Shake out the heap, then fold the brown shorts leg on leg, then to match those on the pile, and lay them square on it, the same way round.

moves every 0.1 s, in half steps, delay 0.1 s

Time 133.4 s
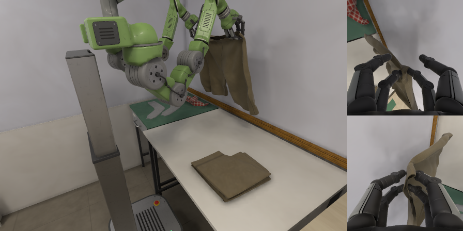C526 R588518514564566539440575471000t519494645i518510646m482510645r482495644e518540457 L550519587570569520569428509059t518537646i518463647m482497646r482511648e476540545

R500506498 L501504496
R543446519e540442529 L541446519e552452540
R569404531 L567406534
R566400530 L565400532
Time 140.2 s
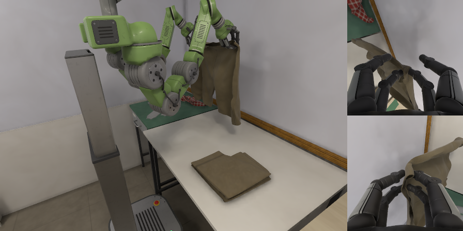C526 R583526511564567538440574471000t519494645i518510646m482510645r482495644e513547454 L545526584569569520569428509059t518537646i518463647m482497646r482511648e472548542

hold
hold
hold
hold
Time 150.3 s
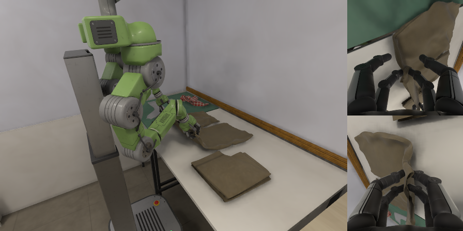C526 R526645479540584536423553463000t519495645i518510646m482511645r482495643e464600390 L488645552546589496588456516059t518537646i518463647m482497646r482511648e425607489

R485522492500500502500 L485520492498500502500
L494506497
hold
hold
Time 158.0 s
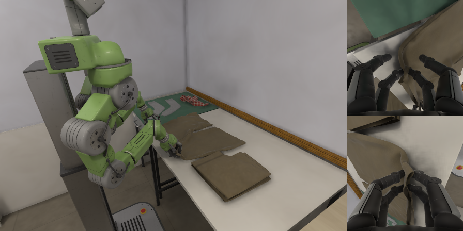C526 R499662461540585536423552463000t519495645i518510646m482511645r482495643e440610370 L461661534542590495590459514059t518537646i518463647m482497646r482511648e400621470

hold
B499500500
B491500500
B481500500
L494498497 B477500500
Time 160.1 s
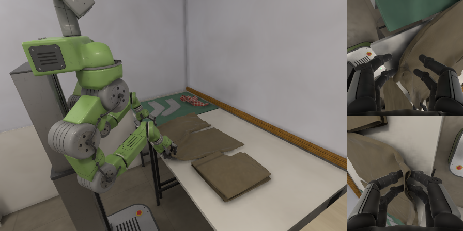C526 R492661457540584536423552463008t519487645i518511644m482513644r482491644e433611366 L453660530542591495590459515058t518537647i518463647m482462645r482537645e393620466

R496498499t500489500i500515500m500514500r500484501 Lm500509503r500493503
R496498499i500505500m500504500r500495500 L496498499m500510503
R496498499 L496496499r500495501
R496498499
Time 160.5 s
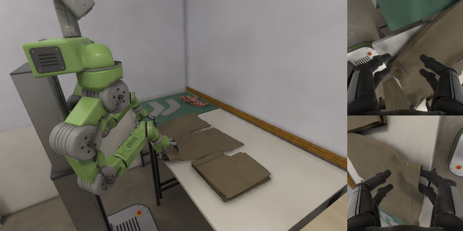C526 R491661457540584536423552463059t519463647i518537646m482538646r482463647e433612365 L452660530542591495590459515061t518539647i518462647m482458646r482541646e393620466

hold
L500500498m500501500
hold
hold
hold
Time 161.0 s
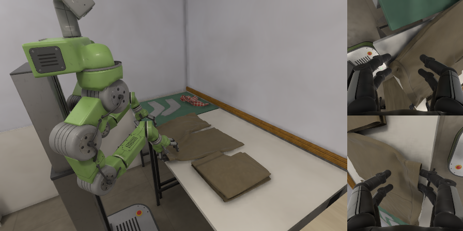C526 R490660456540584536423552463059t519463647i518537647m482537647r482463647e433612364 L452660530542591495590459515061t518539647i518462647m482461647r482539646e393620465

Le500486498
hold
hold
hold
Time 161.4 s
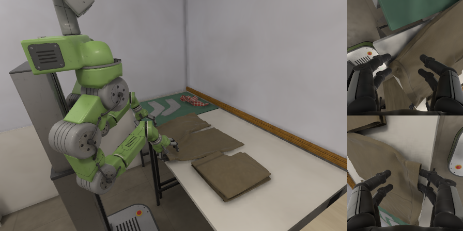C526 R490661456540585536423552463059t519463647i518537647m482537647r482463647e433610364 L452660530542591495590459515061t518539647i518462647m482461647r482539646e393618465

hold
hold
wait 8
Re500508500
Re500500500
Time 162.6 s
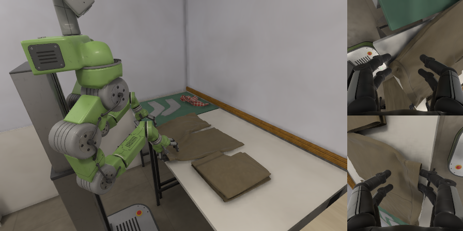C526 R490660456540584536423552463059t519463647i518537647m482537647r482463647e433610364 L452660530542591495590459515061t518539647i518462647m482461647r482539646e393618465

hold
hold
hold
hold
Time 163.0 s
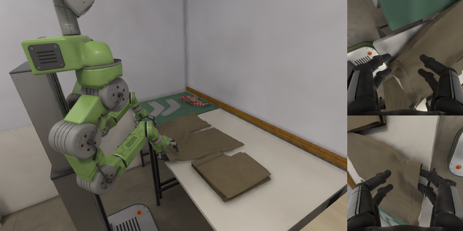C526 R490660456540584536423552463059t519463647i518537647m482537647r482463647e433610364 L452660530542591495590459515061t518539647i518462647m482461647r482539646e393618465

hold
hold
Re500498500 Le500510502
hold
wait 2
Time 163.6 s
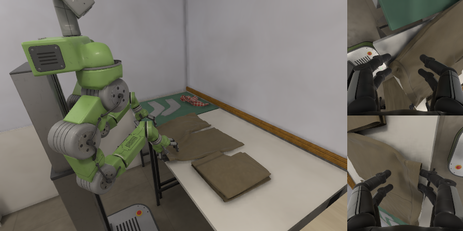C526 R490660456540584536423552463059t519463647i518537647m482537647r482463647e433610364 L452660530542590495590459515061t518539647i518462647m482461647r482539646e393620465

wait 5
Re500518500 Le500498500
Re500500500 Le500500500
hold
hold
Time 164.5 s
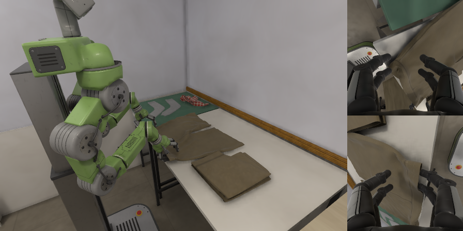C526 R490660456540584536423552463059t519463647i518537647m482537647r482463647e433611364 L452660529542591495590459515061t518539647i518462647m482461647r482539646e393620465

hold
hold
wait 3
Re500514500 Le500498500
Re498502500
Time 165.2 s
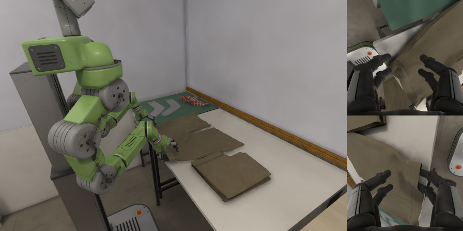C526 R490660456540584536423552463059t519463647i518537647m482537647r482463647e433610364 L452660530542591495590459515061t518539647i518462647m482461647r482539646e393620465

Le500500500
Re500494500
hold
hold
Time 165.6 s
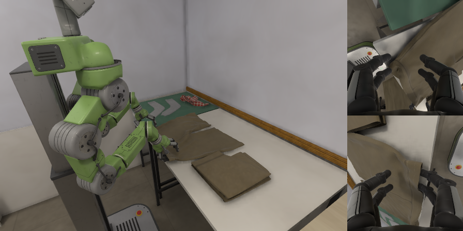C526 R490660457540584536423552463059t519463647i518537647m482537647r482463647e433611364 L452660530542591495590459515061t518539647i518462647m482461647r482539646e393619465

hold
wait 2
L515484492
L530470486
L532466486500498500500
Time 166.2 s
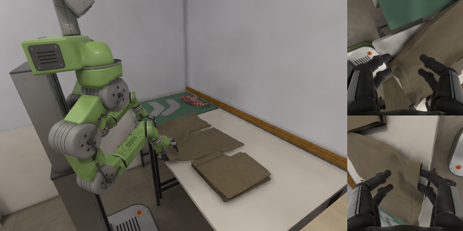C526 R490660456540584536423552463059t519463647i518537647m482537647r482463647e433610364 L453659529542591495590459515061t518539647i518462647m482461647r482539646e392619465

L529470488498496500500
L525474491496490502500
L522478495495482505500
L520480495493480507500
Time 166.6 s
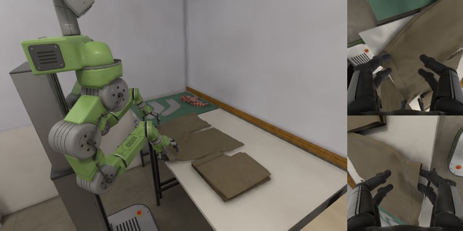C526 R490660456540584536423552463059t519463647i518537647m482537647r482463647e433610364 L460652526541591496590460519061t518539647i518462647m482461647r482539646e392618469

L518482496493480507500
L512484496493480505500
L508488497493478505500
L504490498491474505500
